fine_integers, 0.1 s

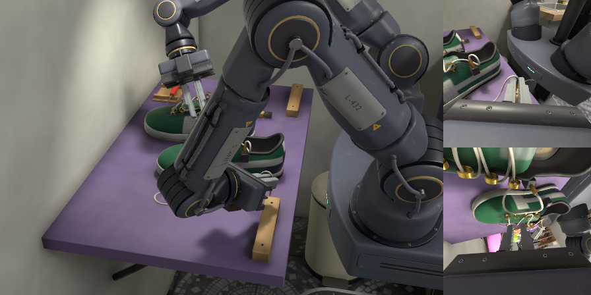R 468 -17 126, -40 57 -72, -92 -29 27, 13. L 292 139 78, -50 -77 -41, -83 55 -2, 5. Base. Camera 210 913 645, 18 -82 -54, -98 -22 0
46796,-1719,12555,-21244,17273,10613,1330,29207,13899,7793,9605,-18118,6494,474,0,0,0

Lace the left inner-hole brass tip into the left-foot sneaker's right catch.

46819,-1726,12515,-21244,17281,10616,1330,31178,14480,9399,7370,-20567,5264,0,-2,2,0
